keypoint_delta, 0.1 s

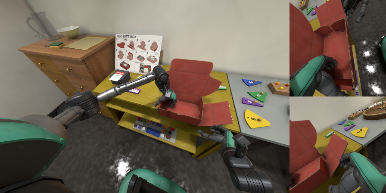R 263 475 199, -42 56 71, 90 13 43, 64, tips 15 8 124, 20 86 126, 4 87 125, -12 88 122, -27 89 109. L 77 467 344, -36 93 -4, -92 -36 -12, 89, tips 15 5 124, 21 -98 126, 4 -99 125, -13 -99 121, -28 -98 105. Base. Camera 1222, -6 74 67, 100 8 0

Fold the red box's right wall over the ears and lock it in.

R495482502510527486514502501t500501500i501501500r500500500l500500500 L500513501489489496493502496t500499500i501500500m500492501r500501500 B500500500
